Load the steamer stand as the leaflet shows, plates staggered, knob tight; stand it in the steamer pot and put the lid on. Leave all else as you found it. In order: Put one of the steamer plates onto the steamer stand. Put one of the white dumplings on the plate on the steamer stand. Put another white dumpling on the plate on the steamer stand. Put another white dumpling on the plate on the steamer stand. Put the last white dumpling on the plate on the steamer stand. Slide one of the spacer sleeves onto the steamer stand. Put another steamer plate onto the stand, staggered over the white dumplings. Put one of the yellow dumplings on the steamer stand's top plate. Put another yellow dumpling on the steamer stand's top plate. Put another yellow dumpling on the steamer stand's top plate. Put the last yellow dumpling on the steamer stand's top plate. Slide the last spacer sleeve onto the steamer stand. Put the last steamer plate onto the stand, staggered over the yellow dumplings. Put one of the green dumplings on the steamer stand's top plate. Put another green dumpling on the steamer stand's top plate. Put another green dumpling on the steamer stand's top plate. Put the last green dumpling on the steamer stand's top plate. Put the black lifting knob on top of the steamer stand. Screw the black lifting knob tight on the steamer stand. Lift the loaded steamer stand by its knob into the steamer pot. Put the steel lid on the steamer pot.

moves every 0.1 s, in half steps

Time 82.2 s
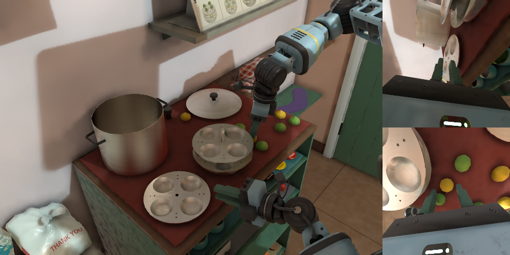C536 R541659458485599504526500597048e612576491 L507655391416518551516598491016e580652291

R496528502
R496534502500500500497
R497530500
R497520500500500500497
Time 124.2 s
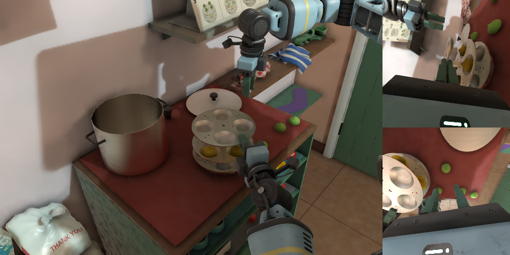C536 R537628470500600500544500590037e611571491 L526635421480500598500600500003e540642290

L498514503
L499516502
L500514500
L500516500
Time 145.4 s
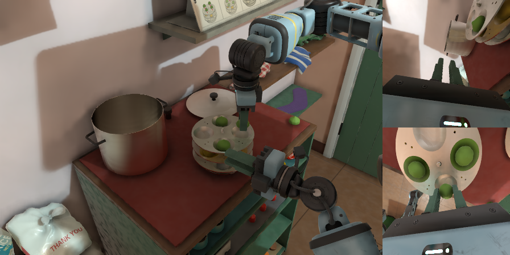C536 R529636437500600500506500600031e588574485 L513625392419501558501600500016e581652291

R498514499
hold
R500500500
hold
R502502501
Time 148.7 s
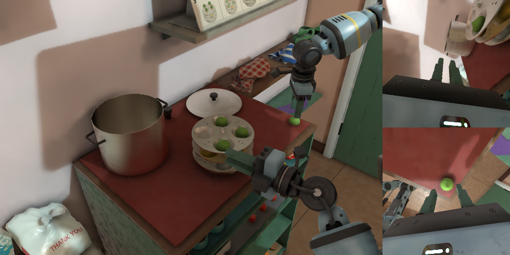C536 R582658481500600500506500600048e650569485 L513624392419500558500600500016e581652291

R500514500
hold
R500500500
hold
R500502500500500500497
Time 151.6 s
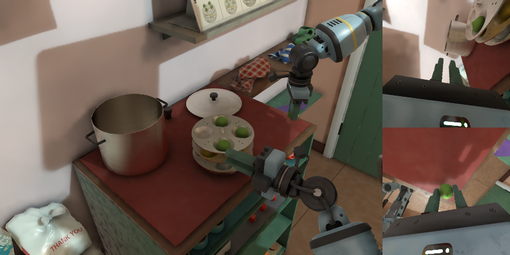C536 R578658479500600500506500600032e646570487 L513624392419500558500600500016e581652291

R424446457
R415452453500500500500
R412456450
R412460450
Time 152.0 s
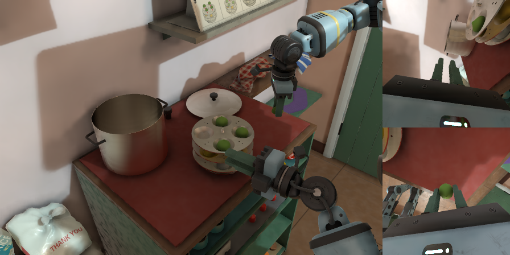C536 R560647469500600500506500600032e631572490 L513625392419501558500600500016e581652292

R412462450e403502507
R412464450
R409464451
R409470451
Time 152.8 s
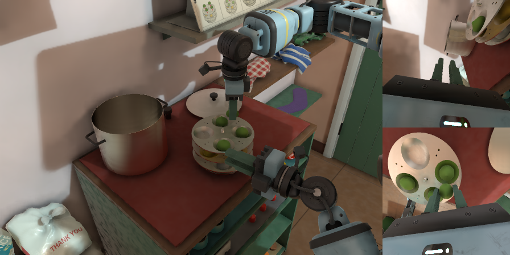C536 R520634447500600500506500600032e586573484 L513625392419501558500600500016e581652292

R405494452
R419508461
R437518470
R464524484
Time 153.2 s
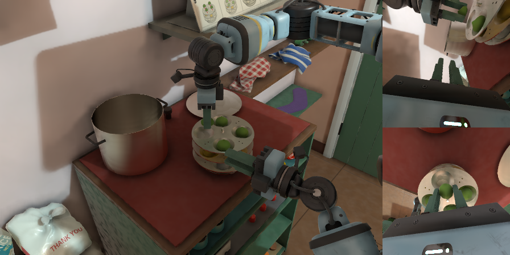C536 R502635438501600500506500600032e569574474 L513625392419501558501600500016e581652292

R487524494
R498516499
hold
R502502501
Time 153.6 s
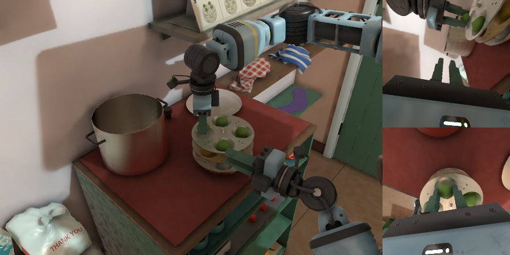C536 R500638437500600500506500600032e568576473 L513624392419501558500600500016e581652292

hold
hold
hold
R501510498
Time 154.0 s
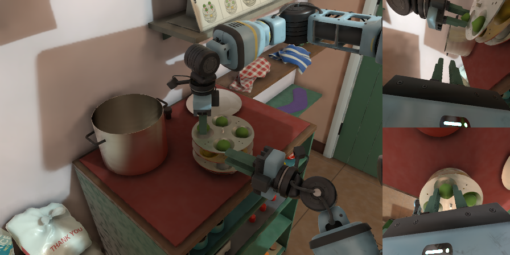C536 R500638437500600500506500600032e568576473 L513624392419501558500600500016e581652292

R502518497
hold
R500502500500500500511
R500500500
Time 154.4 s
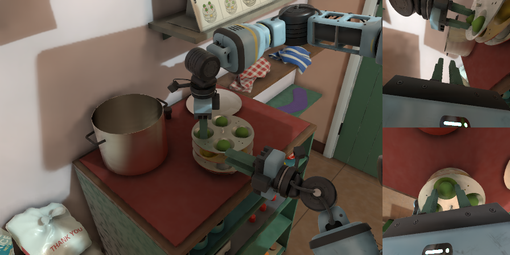C536 R501641437500600500506500600043e568577473 L513625392419501558500600500016e581652292

hold
hold
R498498499
R500488500
R499476502500500503500
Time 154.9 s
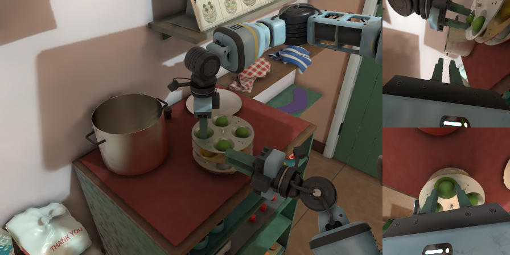C536 R501639437500600500506500600043e568577473 L513625392419501558500600500016e581652292

R494466511503504512500
R488466524504506521505e527478521
R481476546503508528500
R475492570505508532500
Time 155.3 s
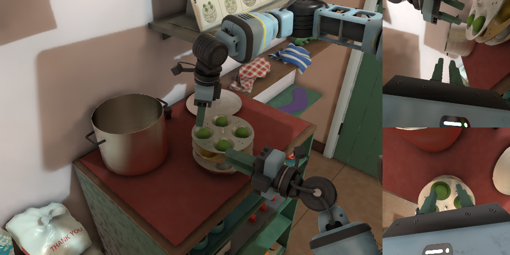C536 R497633445483598503511499599048e573573477 L513624392419500558500600500016e581652292

R474516584505508532500
R475532590505508532500
R475542590505508529500
R474546587505508529500
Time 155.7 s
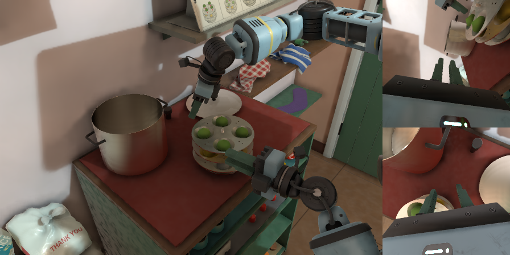C536 R492640464461592509517498598048e584577483 L513625392419501558500600500016e581652291

R473548586503506528500e530522511
R467546586504506527500
R459538587506506525500
R451530584504506527500
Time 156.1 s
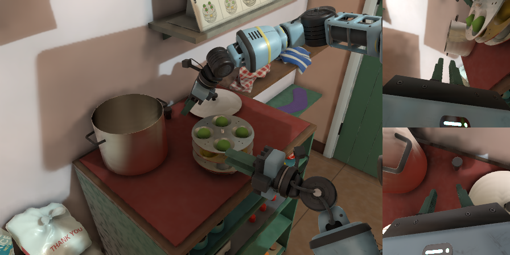C536 R484649483445582514522499598048e588583484 L513624392419501558500600500016e581652292

R444524573503506525500
R445520559503506522500
R457516535503504515500
R475516516504502508500
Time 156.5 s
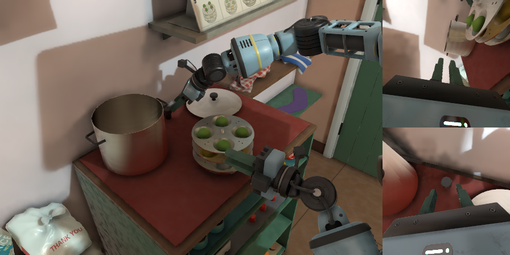C536 R474654494435574517525500597048e583588481 L513625392419501558500600500016e581652292

R486510504
hold
hold
hold
R493508502
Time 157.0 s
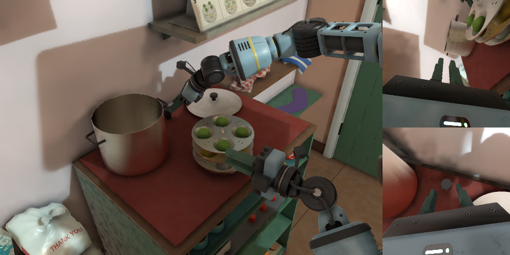C536 R473655494434573518525499597048e582590480 L513625392419501558500600500016e581652292

R485516506
R477526507
R471530508
R475526506
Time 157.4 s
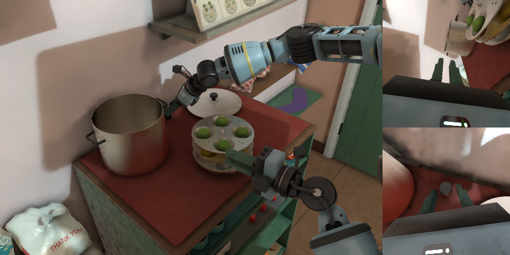C536 R469660495434573517525500597048e576593475 L513625392419501558500600500016e581652292

R483518505
R492510504
Re494496495
hold
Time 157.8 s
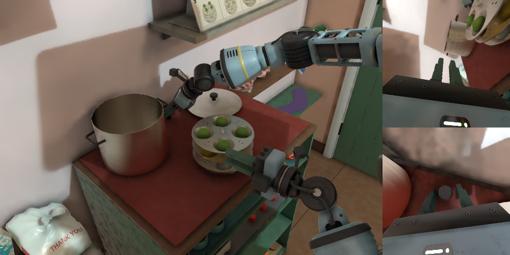C536 R466662496434573517525500597048e573594472 L513624392419501558500600500016e581652292

hold
hold
R500500500500502500460
R500498500499502502460
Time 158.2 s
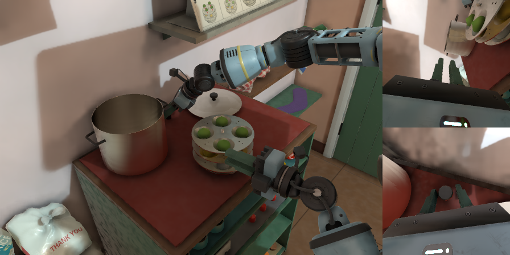C536 R466662496434573518526500597038e573594472 L513625392419501558500600500016e581652291

R500498500500500500462
hold
R500494500
R500484500
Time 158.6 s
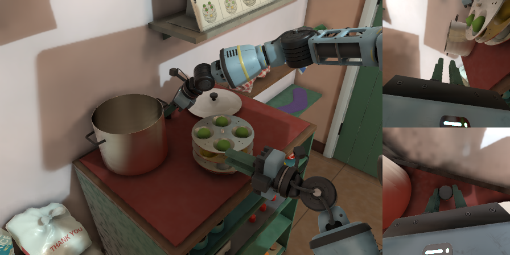C536 R466662496434573518526500597031e573593473 L513625392419501558500600500016e581652291

R505470491499492502500
R515460478500480500500
R532456459500472500500
R547454438498468499500
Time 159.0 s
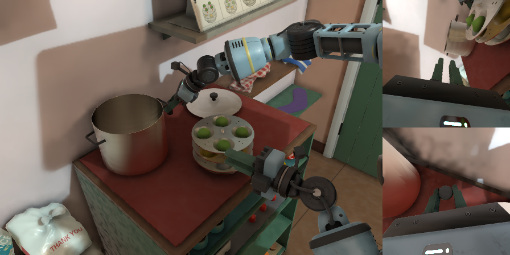C536 R470654491432573510514500599031e579589478 L513625392419500558500600500016e581652291

R557452425498468499500
R561450421500470500500e564466535
R562452419500472500500e559468529
R562454419498474499500e554472522
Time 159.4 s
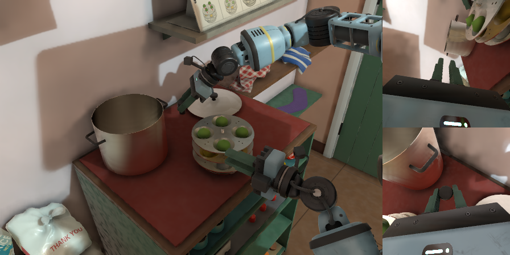C536 R482643475432573495492499600031e593583486 L513625392419500558500600500016e581652291

R562454419497474500500
R561454421498474499500
R562456419498472499500
R562458416500472500500
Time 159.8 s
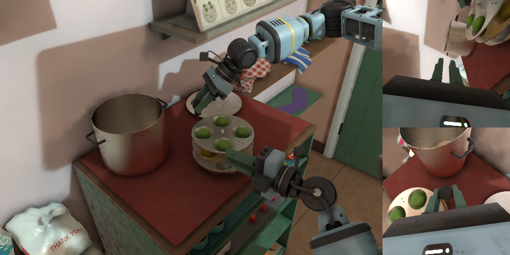C536 R494634460434573483475500597031e604578489 L513625392419500558500600500016e581652291

R562462416500470500500
R563468417498468499500
R557482425498468499500
R543498442500468500500
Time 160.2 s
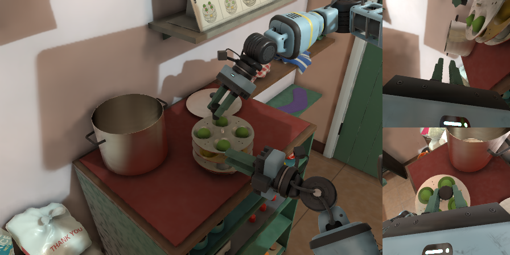C536 R509627440440573467451500587031e610576490 L513625392419500558500600500016e581652291

R527512463500474500500
R512518484498486499500e497496500
R504516495498494499500e497498500
hold
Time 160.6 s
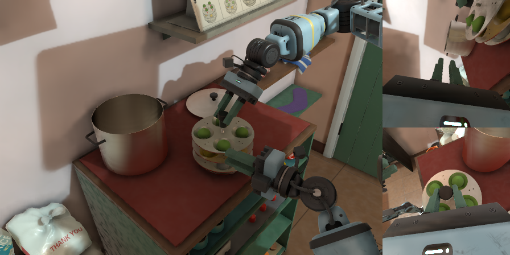C536 R513630435445573459440500580031e611576491 L513625392419501558500600500016e581652291

R500502500
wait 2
R500502500
R500506503
R500508503
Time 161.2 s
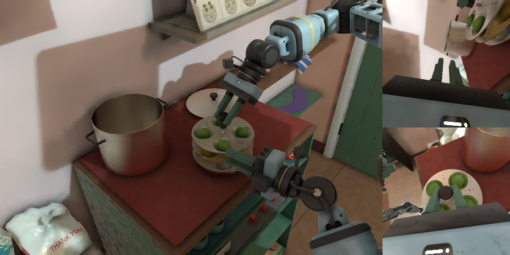C536 R513630435446573459440500580031e611576490 L513625392419501558500600500016e581652291

R499506502
R500508500
R500510500
R500510500
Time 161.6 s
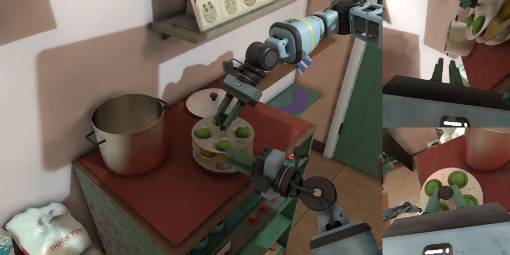C536 R513632435446573459440500580031e610577490 L513625392419501558500600500016e581652291

R500510500
R500512500
R500512500
R501510498
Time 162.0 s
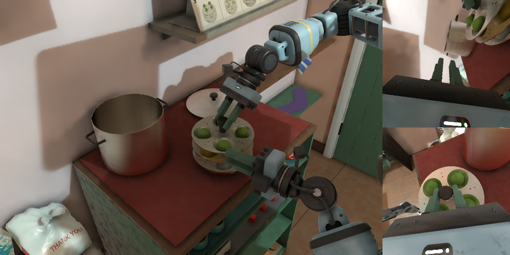C536 R512634435445573459440500580031e610578490 L513625392419501558500600500016e581652291

R502506501500500500500
hold
hold
R500500500
hold
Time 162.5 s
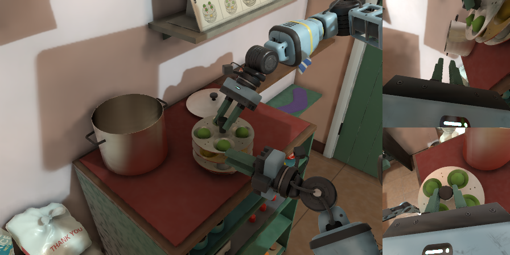C536 R512634435445573459440500580031e610578490 L513625392419501558501600500016e581652291

hold
hold
R500500500500500500514
hold
hold
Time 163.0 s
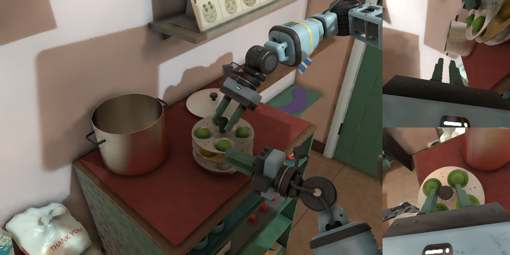C536 R512634435445573459440500580045e610578490 L513625392419501558500600500016e581652291

hold
hold
R502504501505498494500
R502508501512494489500
R502508501518490484500
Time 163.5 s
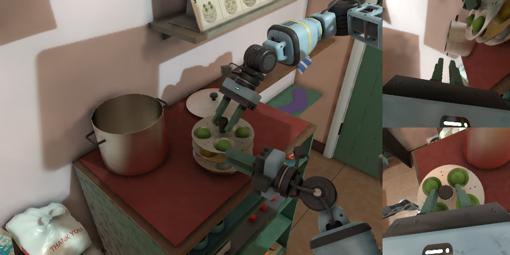C536 R513635435449577461439499579045e608578490 L513624392419500558500600500016e581652291

R503506500522488479500
R503502500523488477500
R503502502523488477500
R503504502523488477500
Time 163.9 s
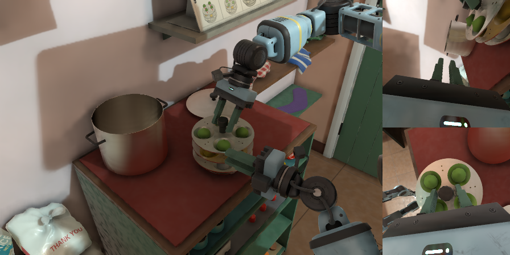C536 R513636436466589471431497573045e599576488 L513624392419501558500600500016e581652292

R503502502523486477500
R503500502524486476500
R502500504524488476500
R500500503523488477500e446480478
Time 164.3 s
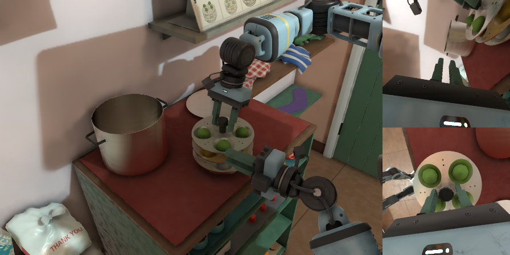C536 R514636436485598485424498565045e587574485 L513625392419501558500600500016e581652292

R503500502522488479500
R503500502519490482500
R500502503516492487500
R500500503509496492500
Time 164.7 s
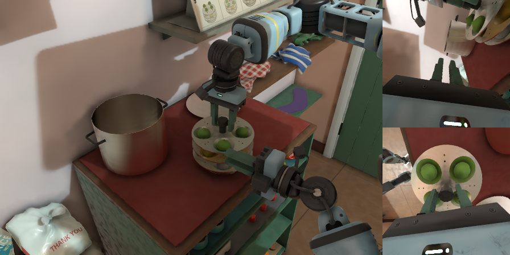C536 R514636437499600499419500559045e578571480 L513625392419501558500600500016e581652291

hold
hold
R500496497
R500492497500500500460
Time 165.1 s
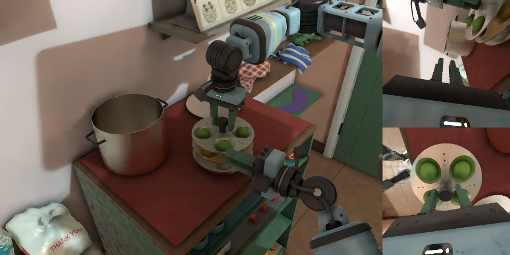C536 R514636437500600500419500559045e577570480 L513625392419501558500600500016e581652291

R500494500500500500460
R500498500500500500460
R500500500500500500469
R500500500500508500500
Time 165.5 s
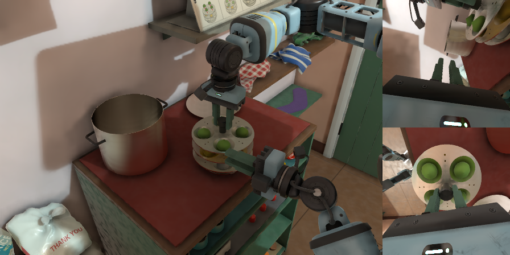C536 R514635437500600500419500559030e577570480 L513625392419501558500600500016e581652291

R500500500500544500500
R500500500500582500500
R500500500500600500500e500498500
R500500500500604500500
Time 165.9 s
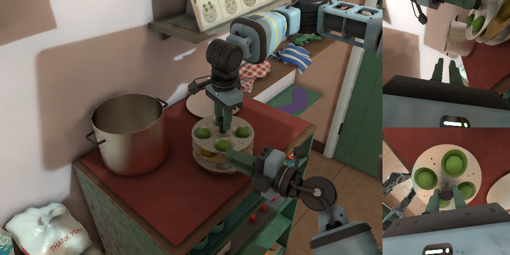C536 R514635437500600500458500591030e577570480 L513624392419501558500600500016e581652291

R500500500500606500500
R500500500500606500500e502500501
R499500502498606499500
R499500502498604499500
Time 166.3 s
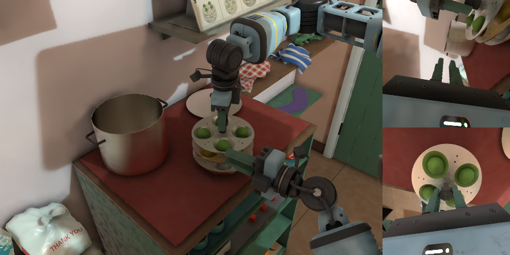C536 R514635437500600500536500593030e577571480 L513625392419501558500600500016e581652291

R499498502500604500500e500498500
R499498502500606500500
R499498502498606499500
R499498502498604499500e502500501
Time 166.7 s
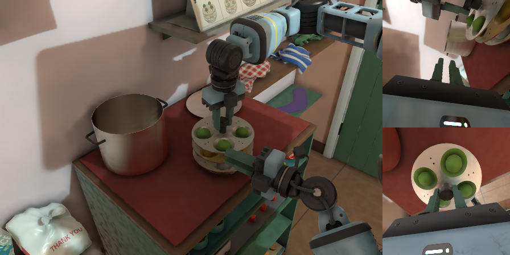C536 R514635436500600500592500540030e577571480 L513624392419500558500600500016e581652291

R499498502500604500500
R499498502500606500500
R500498503500606500500e502500501
R502498501500598500500
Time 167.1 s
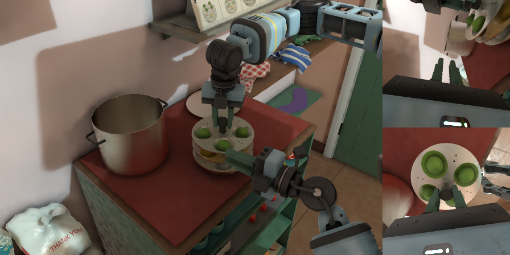C536 R514635436500600500593500463030e577572480 L513625392419501558500600500016e581652291

R502498501500562500500
hold
hold
hold
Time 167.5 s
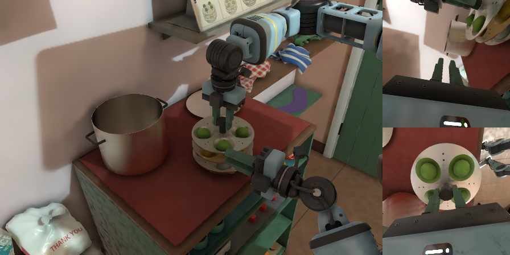C536 R514635437500600500579500439030e577572480 L513625392419501558500600500016e581652291

R502498501500500500511
hold
hold
hold
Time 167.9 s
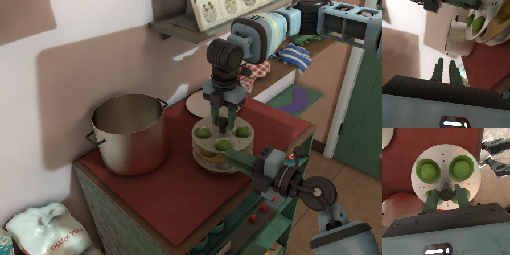C536 R515635437500600500579500439041e577572480 L513624392419501558500600500016e581652291

R498500499500476500500
R498500499500434500500
R500500500500406500500e498494499
R500500500500398500500
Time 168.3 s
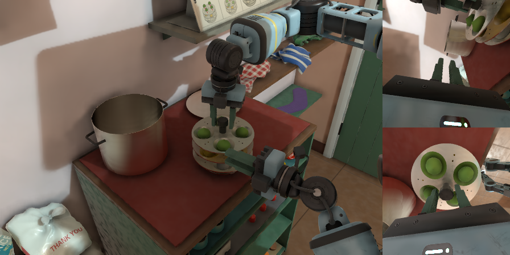C536 R515635437500600500597500476041e577572480 L513625392419501558500600500016e581652291

R500500500500396500500
R500502500500396500500e499498502
R500500500500398500500
R500500500500398500500
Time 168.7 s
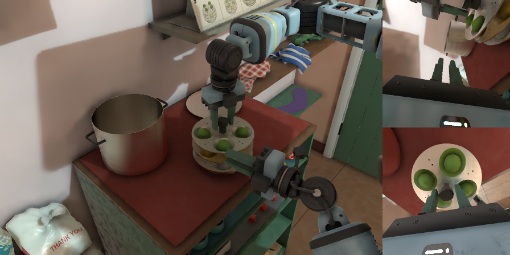C536 R515635437501600500586500551041e577571480 L513625392419501558501600500016e581652291

R500498500499396502500e503494500
R502500501500396500500
R499500502502396501500
R500502500502398501500
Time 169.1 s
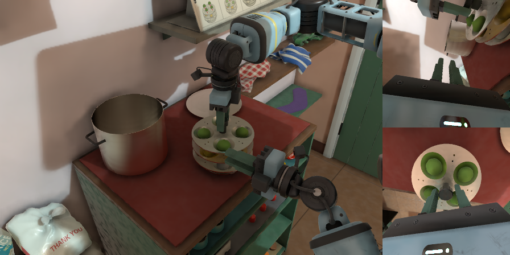C536 R514635437500600500525500597041e577571480 L513625392419501558500600500016e581652291

R500500500500398500500e500494500
R500500500500396500500
R498500499500396500500
R500500500500396500500
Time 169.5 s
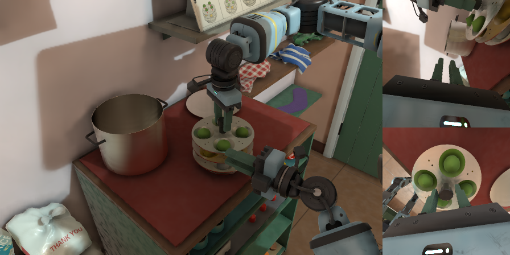C536 R514635437500600500449500586041e577570480 L513625392419501558500600500016e581652291

R500500500500398500500e499494502
R500500500502398501500
R500500500502396501500
R500498500499396502500
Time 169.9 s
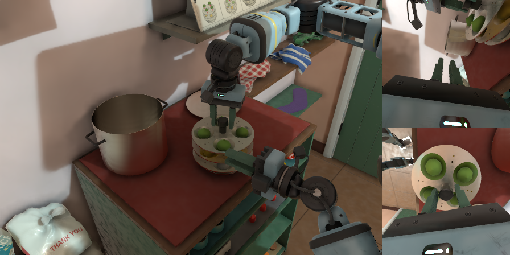C536 R514635437500600500403500526041e577570480 L513624392419500558500600500016e581652292

R502500501500398500500e500496500
R500500500500398500500
R500500500500396500500
R500500500500396500500e500496500
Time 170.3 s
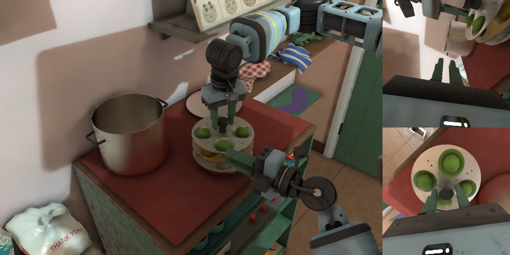C536 R514635437500600500413500450041e577570480 L513625392419501558500600500016e581652292

R500500500502398501500
R500500500500398503500
R500500500500396500500e500498500
R500500500500396500500
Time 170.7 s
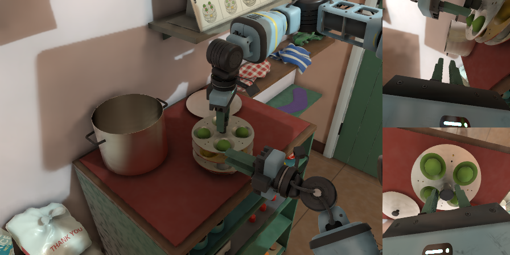C536 R515635437500600500473500404041e577569480 L513625392419501558500600500016e581652292

R498500499500396500500
R500500500500398500500e500496500
R500500500500420500500
R500500500500462500500
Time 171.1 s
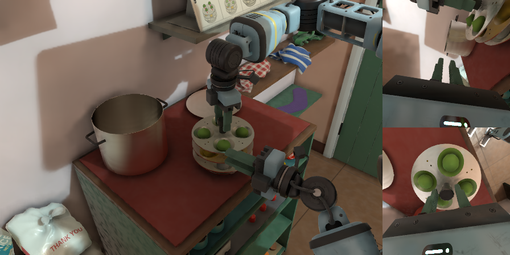C536 R514635437500600500543500410041e577569480 L513624392419500558500600500016e581652292

R500500500500490500500
hold
R500500500500502500460
hold
